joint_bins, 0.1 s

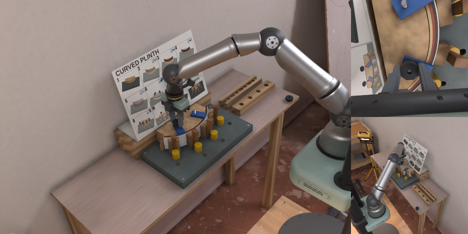R joints -16 46 36 72 -27 70 -39, 549 367 980, 0 0 -100, -100 -2 0, 32. Torso joints 505. Base. Camera -337 1166 1958, 58 -52 -63, -71 -70 -7

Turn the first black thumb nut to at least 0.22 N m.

123 126 119 128 135 126 168 0 128 128 128 128
